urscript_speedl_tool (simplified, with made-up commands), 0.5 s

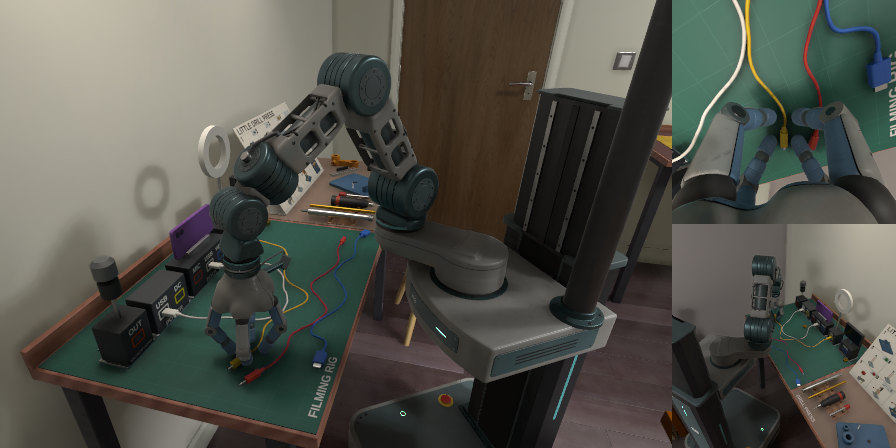R -160 535 560, -4 100 -4, 10 -3 -99, 35, tips 0 -27 158, 27 0 157, 0 27 157, -27 0 157. Base. Camera 1361, 0 46 89, 100 0 0

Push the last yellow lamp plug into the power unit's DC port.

speedl(in_tool([0.001, -0.001, 0.011, 0.00, 0.00, 0.00]), a=5)
rq_move(237)
set_thumb([0.000, 0.030, 0.001])
set_index([-0.027, 0.000, 0.001])
set_middle([0.000, -0.017, -0.001])
set_ring([0.017, 0.000, -0.001])
set_base([0.000, 0.000, 0.000])
